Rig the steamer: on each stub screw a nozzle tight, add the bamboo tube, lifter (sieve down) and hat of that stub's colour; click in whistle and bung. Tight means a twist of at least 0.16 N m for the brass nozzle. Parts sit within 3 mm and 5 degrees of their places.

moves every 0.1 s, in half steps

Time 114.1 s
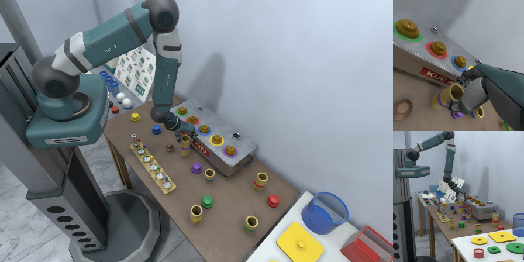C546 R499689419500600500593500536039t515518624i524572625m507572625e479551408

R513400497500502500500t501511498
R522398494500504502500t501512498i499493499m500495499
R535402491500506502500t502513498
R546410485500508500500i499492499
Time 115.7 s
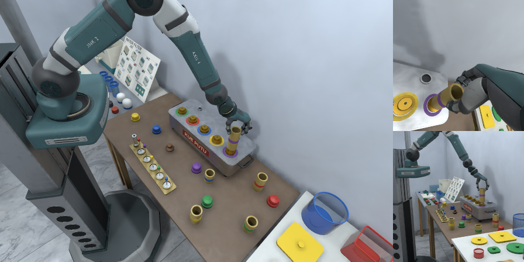C546 R551659404500600500599500514038t515519624i524572626m507572625e473534390

R500500500500500500500
R498500500
hold
R498504500
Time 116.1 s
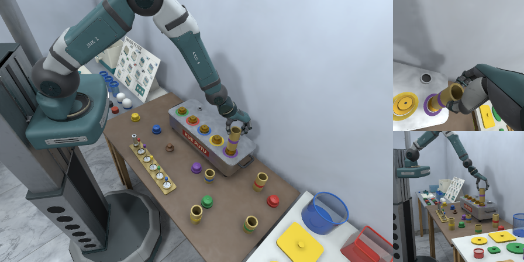C546 R551659404500600500599500514038t515519624i524572626m507572625e473534390

R498510500
R500518500
R500522500
R500520500
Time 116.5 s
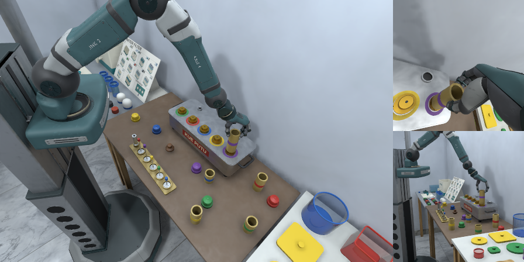C546 R551663404500600500599500514038t515519624i524572626m507572625e475537390

R500516500
hold
R500504500
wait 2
R498502500t501510499i499494499m500496499
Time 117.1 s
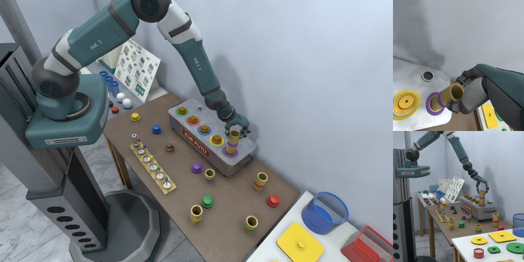C546 R551665404500600500599500514038t515519624i524572626m507572625e476538390

R498500500t500503500i500498500m500499500
R500500500t500499500i500501500m500501500
R500496500t500497500i500503500m500503500
R500482500t500495500i500505500m500505500
R502462498t500490500i500512500m500512500
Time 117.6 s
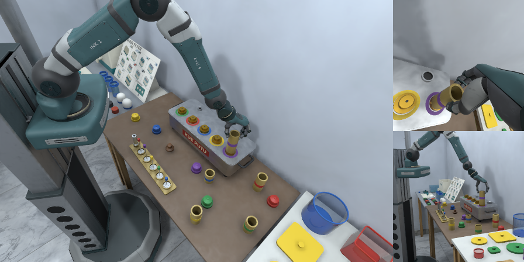C546 R551663404500600500599500514044t515516625i524575626m507575625e475537390

R508436493500502500500t500494500i500509500m500509500
R520428484500504500500
R542464466500508500500i500500499
R560514451500510500500
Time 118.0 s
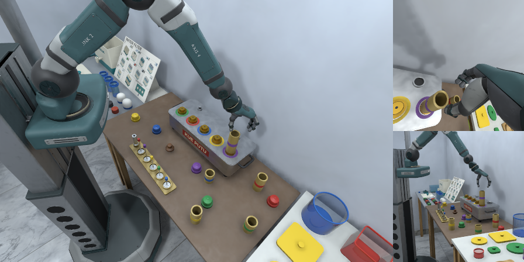C546 R555651401500600500599500511059t515510625i524584626m507584626e471532387

R569552447500510500500
R567570447500510500500t500501500
R562576448500510500500
R560578447500510498500
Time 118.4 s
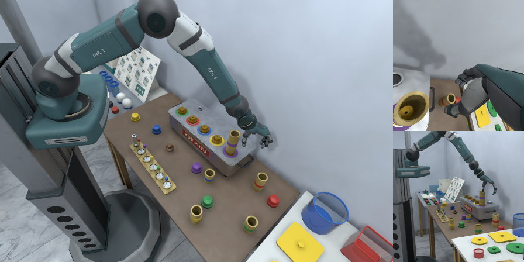C546 R570665390499600500600501503058t515510625i524583625m507584626e482547383

R560582447500508498500
R560584451498508498500
R552588458500506498500
R540590466500504498500
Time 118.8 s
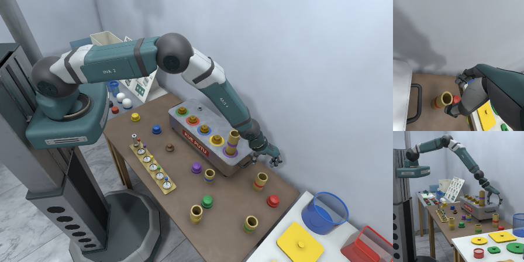C546 R581680381499600500600501498058t515510625i524583625m507584626e490568378

R523576476
R510552490500502498500
R503526497
hold
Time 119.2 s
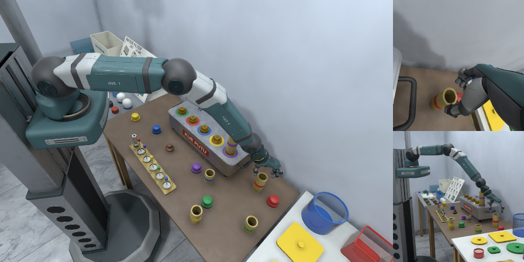C546 R585694377499600500600501496058t515510625i524583625m507584626e493581377

hold
hold
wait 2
R502500502
hold
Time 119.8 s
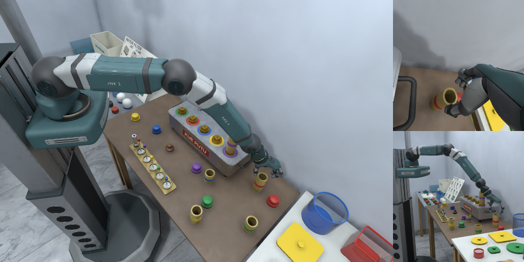C546 R585694377500600500600500496058t515510625i524583625m507584626e493581377

hold
hold
R500520500t500505500i500494501m500495500
R500540500
R498542500i500495500m500495500
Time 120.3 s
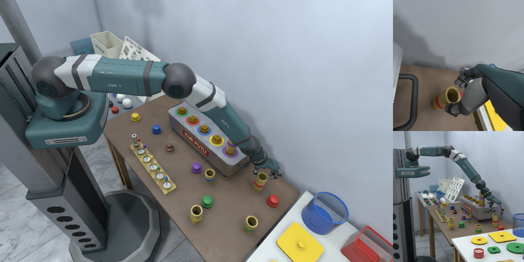C546 R585699377500600500600500496051t515513625i524579626m507580626e493585377

R500528500t500504500i500494500m500494500
Rt500504500i500494500m500494500
Rt500504500i500494500m500494500
R500500500t500504500i500494500m500494500
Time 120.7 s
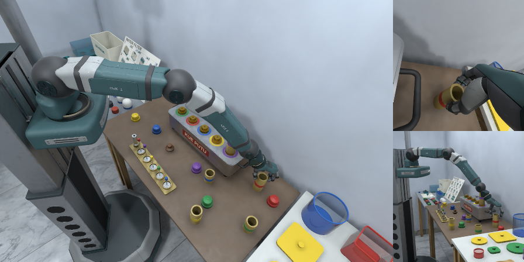C546 R585702377500600500600500496041t515517625i524573626m507574626e493588377

Rt500499500i500499500m500494500
Rt501505499i499497499m500498499
Rt501511498i499496498m500497498
Rt501516497i499493498m499496498
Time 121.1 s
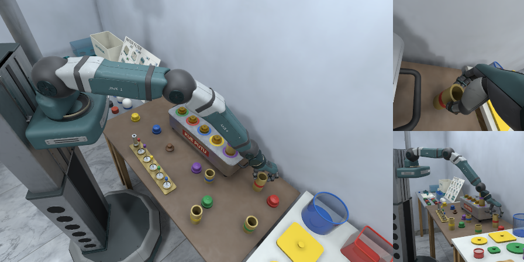C546 R585702377500600500600500496039t515517624i524571625m507572625e493589377

hold
R500498500i499492499m500494498
R500484500
R500462500
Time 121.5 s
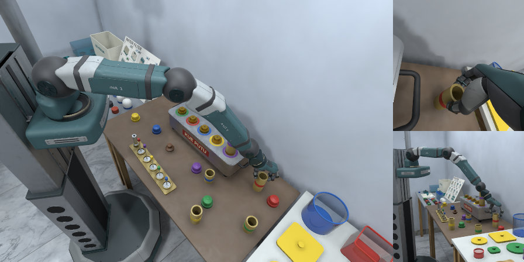C546 R585700377500600500600500496038t515518624i524571625m507572625e493587377

R498432502
R495408503
R495396505500498500500
R492394509
